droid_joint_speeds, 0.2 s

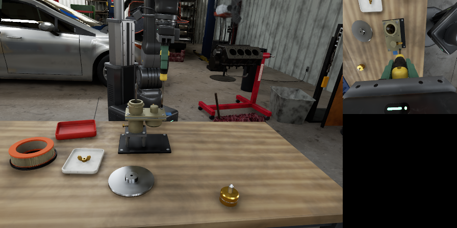R joints 30 10 83 0 87 103, 356 -251 289, 0 0 -100, -72 69 0, 32. Torso joints 386. Base. Camera 862 -846 439, -56 73 -39, 77 63 7

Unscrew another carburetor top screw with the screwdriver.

[0.01, 0.00, -0.01, 0.02, 0.01, -2.12, 0.80, 0.000, 0.000, 0.000, 0.00]
